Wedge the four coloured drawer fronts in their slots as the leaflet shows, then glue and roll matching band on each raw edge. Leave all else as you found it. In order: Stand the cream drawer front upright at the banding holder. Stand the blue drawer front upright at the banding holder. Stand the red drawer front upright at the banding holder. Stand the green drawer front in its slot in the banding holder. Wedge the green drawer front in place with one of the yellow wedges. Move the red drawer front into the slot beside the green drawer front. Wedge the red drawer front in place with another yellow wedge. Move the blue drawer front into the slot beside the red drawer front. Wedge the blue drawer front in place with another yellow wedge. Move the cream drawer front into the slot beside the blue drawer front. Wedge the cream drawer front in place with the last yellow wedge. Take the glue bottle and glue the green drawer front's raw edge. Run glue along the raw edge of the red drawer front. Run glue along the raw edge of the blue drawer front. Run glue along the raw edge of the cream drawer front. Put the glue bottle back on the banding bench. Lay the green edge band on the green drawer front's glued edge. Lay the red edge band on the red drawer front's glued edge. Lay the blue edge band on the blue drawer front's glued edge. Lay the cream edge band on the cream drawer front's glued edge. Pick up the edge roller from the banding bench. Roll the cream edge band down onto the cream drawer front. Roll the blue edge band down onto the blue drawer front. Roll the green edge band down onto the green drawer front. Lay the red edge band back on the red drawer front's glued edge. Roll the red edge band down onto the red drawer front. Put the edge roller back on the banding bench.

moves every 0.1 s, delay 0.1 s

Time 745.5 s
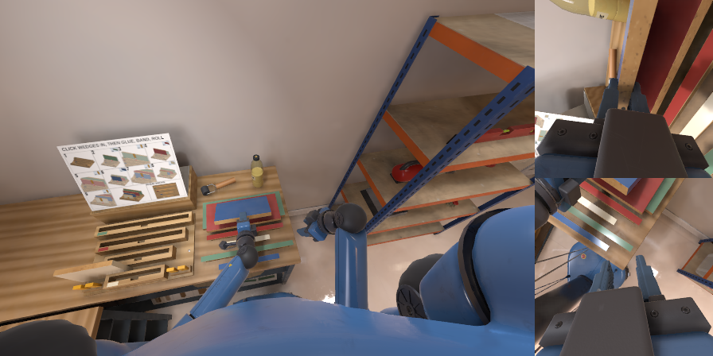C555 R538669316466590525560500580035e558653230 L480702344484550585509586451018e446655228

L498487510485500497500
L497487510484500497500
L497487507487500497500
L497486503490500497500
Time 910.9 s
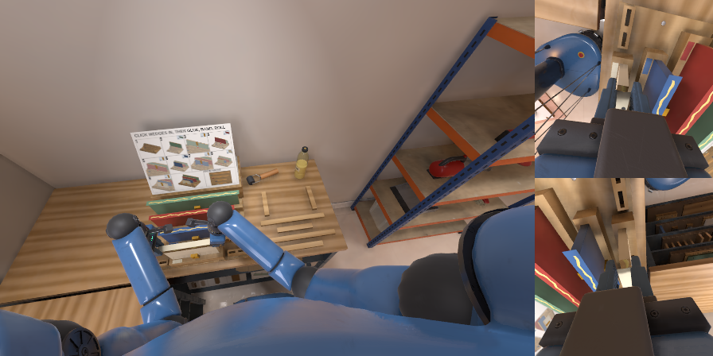C555 R456694312474597496515500401023e535650268 L404695304500600500485500599023e448655240

R500507500 L500507500
R500513500 L499513501
R500513500 L499513501
R500510500 L500510500500500501500
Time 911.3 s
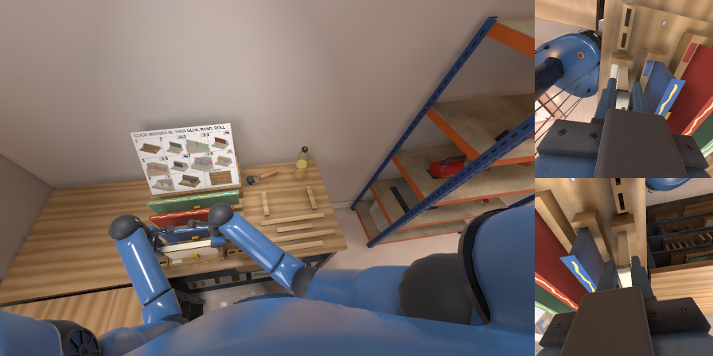C555 R456697312474597496515500401023e535651268 L404698304500600500485500599023e448655240

R501506499 L500506499
R501503499500501500503 L500503500500500500503
L500501500
R500500500500500500500
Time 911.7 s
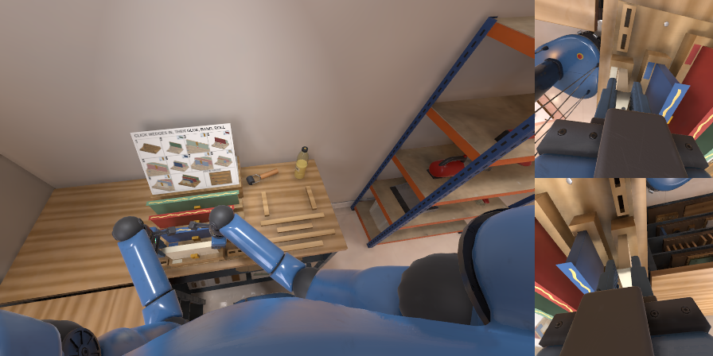C555 R456700312474597496514500401023e535651268 L404701304500600500485500599023e448655239

R500500501
hold
L500500500
hold
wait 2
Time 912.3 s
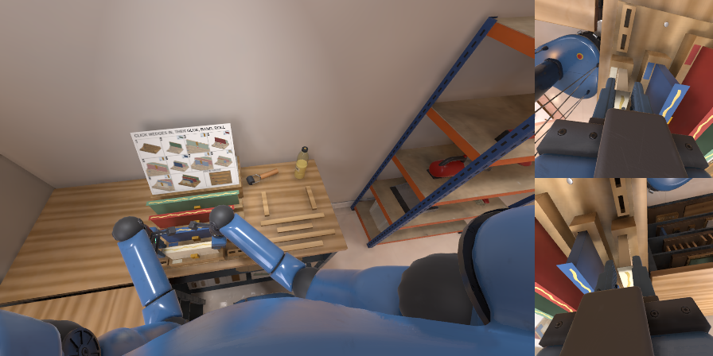C555 R456700312474597496515500401026e535651268 L404701304500600500485500599026e448655239

hold
hold
L501499499
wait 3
R500500500500500500510 L499500500500500500510
R500499500500500500520 L499499500
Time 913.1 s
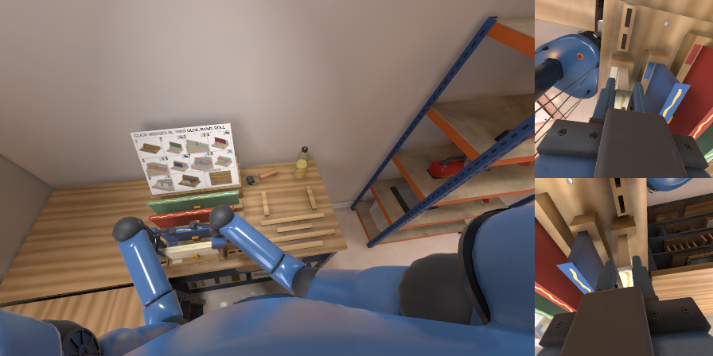C555 R456700312474597496515500401026e535651268 L404701304500600500485500599026e449655239

R501488501 L499489500
R505477505 L497478500502500501500
R518479518 L486473497510501505500
R531487530501501500500 L475471494517502508500
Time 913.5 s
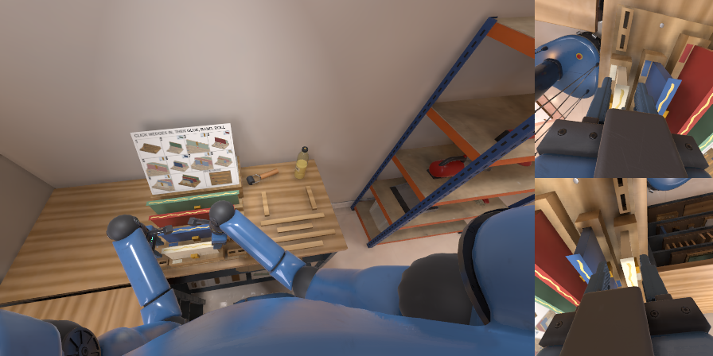C555 R458694314474597496515500401046e536651268 L402694304498600503485496599036e448655239

R537492535 L475467491517501505500
R537494537501501500500 L480465490514500499500
R537496537502501500500 L485471492512500498500
R536496537502501500500 L489479495509500499500
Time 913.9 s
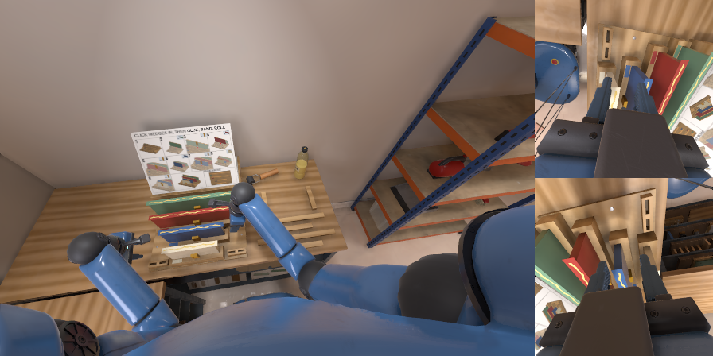C554 R476690333473596499513502401046e540651273 L391679300494595530487470594036e451655236

R537495537 L495489498505499499500
R538494537502501499500
R538494536
R538493535502500500500
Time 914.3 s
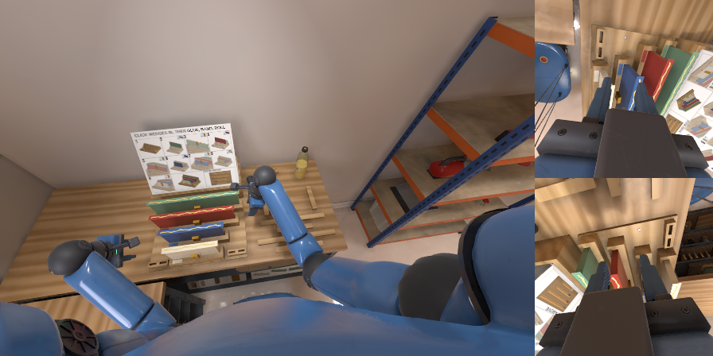C555 R493688349474597501512504401046e544650279 L390676299495594534486466593036e451655236

R538492536502500500500
R537493536502501499500
R537493536
R537492535502501500500
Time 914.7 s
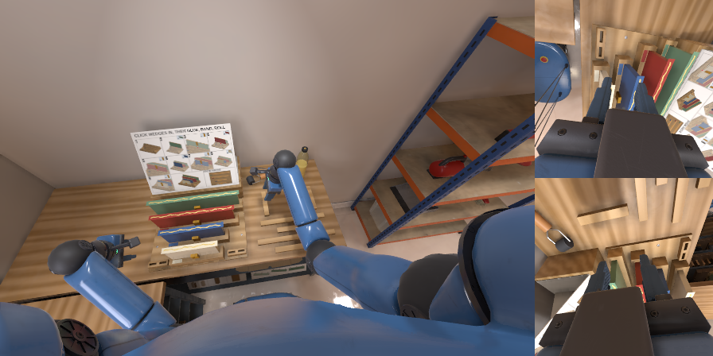C555 R508685363474596503511506401046e546648286 L390676299495594534486466593036e451655236

R537492535
R537492536
R537492536501500499500
R537492536
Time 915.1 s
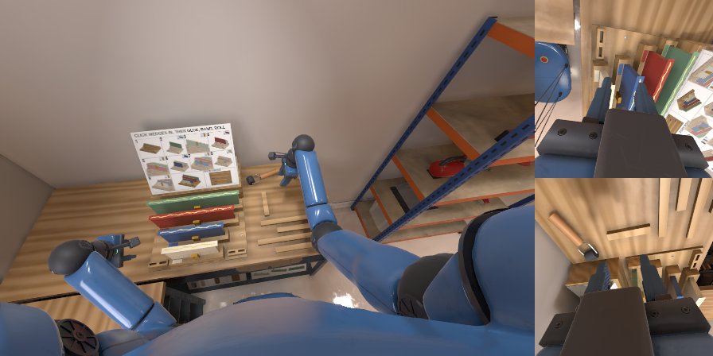C554 R524681379473596505511508401046e550642297 L390676299495594534486466593036e451655236

R537491537502501500500
R536491537
R537492536
R536492535501500500500
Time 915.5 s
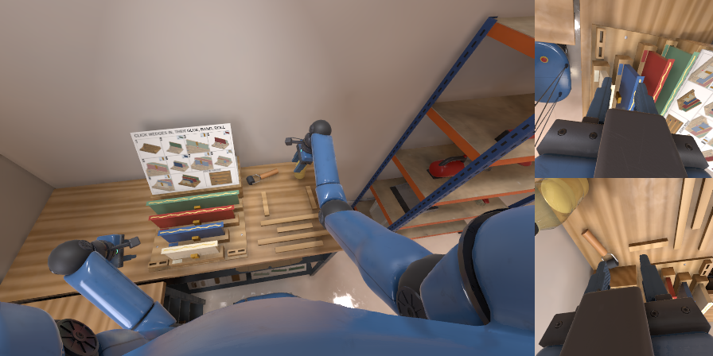C555 R541678395473596506510509401046e556633310 L390676299495594534486466593036e451655236

R529493528
R520495519
R510497510
L499500499
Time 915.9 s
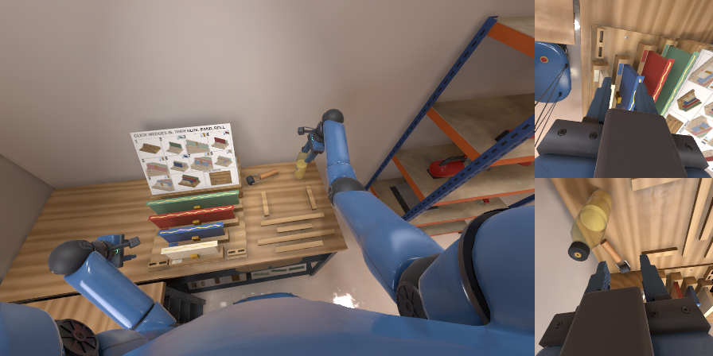C555 R552675406473596507510510401046e562621322 L390676299495594534486466593036e451655235

hold
hold
hold
hold
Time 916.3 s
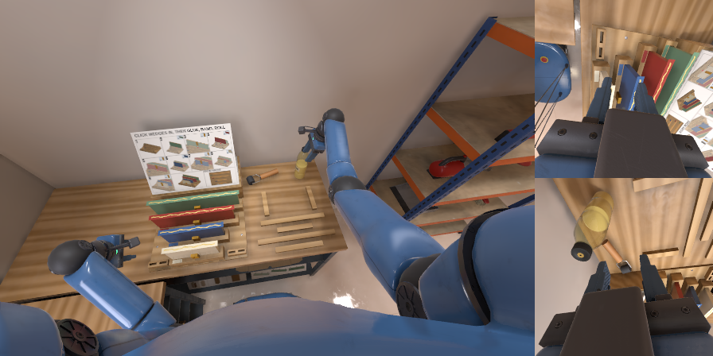C554 R552675407473596507510510401046e563621323 L390676299495594534486466593036e451655236

B501500505
B505501518
B510502536
B515502550
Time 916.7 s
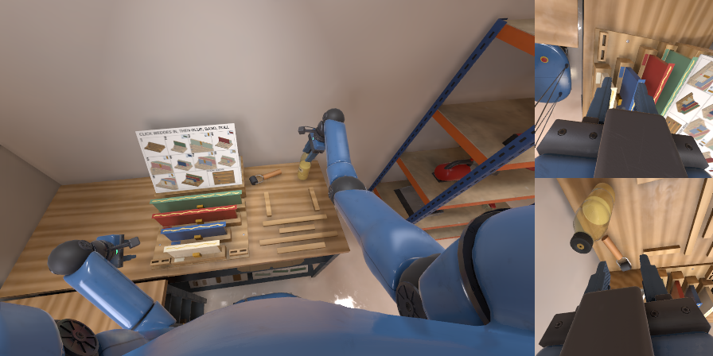C554 R552675407473596507510510401046e563621322 L390676300494594534486466593036e450655237

B517502557
B517503557
B514503550
B510502536
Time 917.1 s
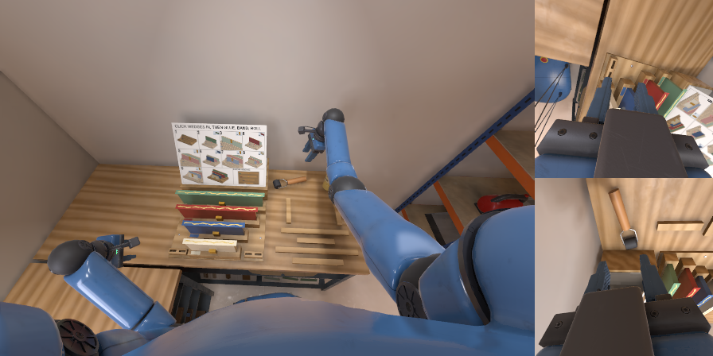C555 R552676406474596507510510401046e563620321 L390676299495594534486466593036e451655234

B504500518
hold
hold
R503499499
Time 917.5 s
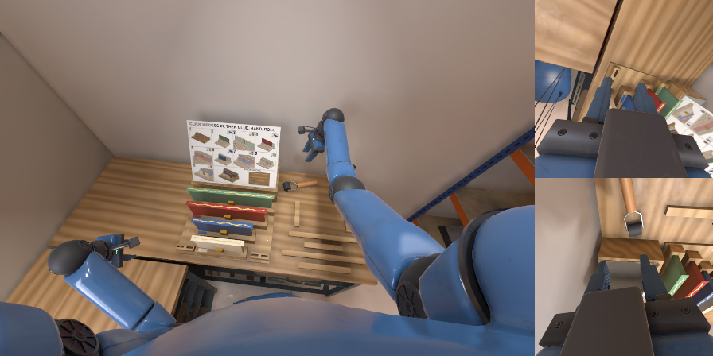C555 R552675407474596507510510401046e563621323 L390676299495594534485466593036e451655236

hold
hold
hold
hold
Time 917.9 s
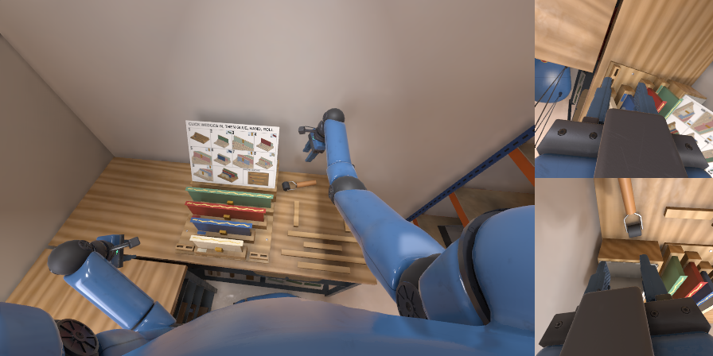C555 R552675406473596507510510401046e563621322 L390676299495594534486466593036e451655235

hold
hold
hold
R500502500 L500502500
